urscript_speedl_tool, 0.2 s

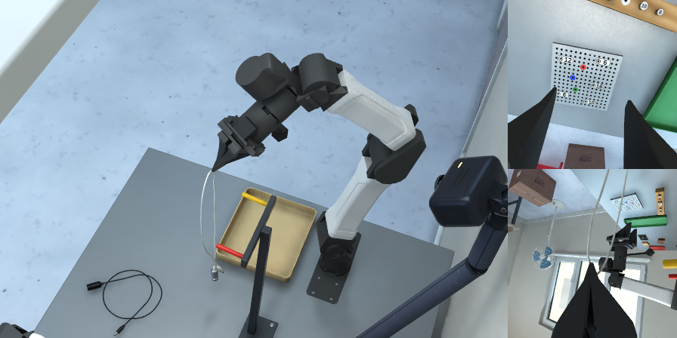R 21 1157 967, -68 62 -40, 68 31 -66, 0. L -237 1401 583, 1 100 2, -30 3 -95, 75. Camera 1529, 6 77 64, 100 -7 0

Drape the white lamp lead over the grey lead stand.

speedl(in_tool([-0.024, 0.088, -0.042, -0.11, -0.07, -0.13]), a=5) # right
rq_move(255) # right
speedl(in_tool([0.000, 0.000, 0.000, 0.00, 0.00, 0.00]), a=5) # left
rq_move(0) # left
